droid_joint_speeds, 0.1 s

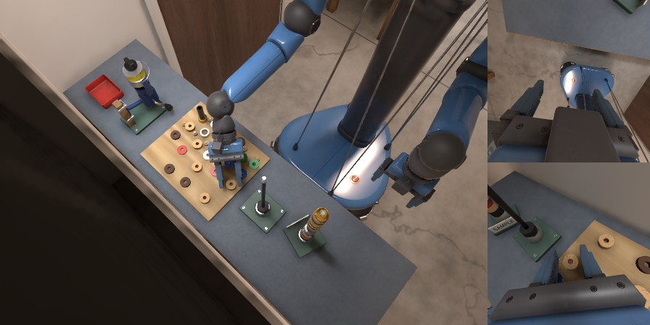R joints 2 11 71 44 -57 111, 598 -102 49, 48 57 -67, 76 -64 0, 42. L joints 5 -14 125 0 -111 -5, 338 240 125, 0 0 -100, 0 -100 0, 94. Torso joints 726. Base. Camera 759 162 892, -25 -30 -92, -70 72 -5

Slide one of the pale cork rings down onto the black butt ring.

[0.00, 0.05, -0.25, 0.10, 0.14, -0.17, 0.55, 0.00, -0.01, 0.01, 0.00, 0.00, 0.00, 0.00, 0.000, 0.000, 0.000, 0.00]
